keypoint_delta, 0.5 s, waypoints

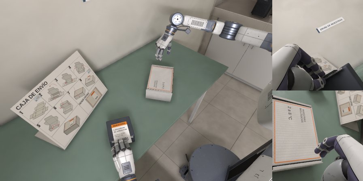R 176 609 841, 8 99 7, -74 11 -67, 68, tips 16 5 124, 24 88 126, 6 88 126, -9 40 66, -22 39 59. L -56 680 293, -25 42 87, 11 91 -41, 0, tips 15 -38 124, 21 -51 125, 4 -51 126, -13 -49 122, -28 -50 109. Base. Camera 764, 0 75 66, 100 0 0

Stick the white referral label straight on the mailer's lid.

R500499500496501497502500503t500500500i500500500m500499499r500500499l500500500 L509426481502502499502502499t501487495i499507497m500504498r501504498l500500500 B500500500
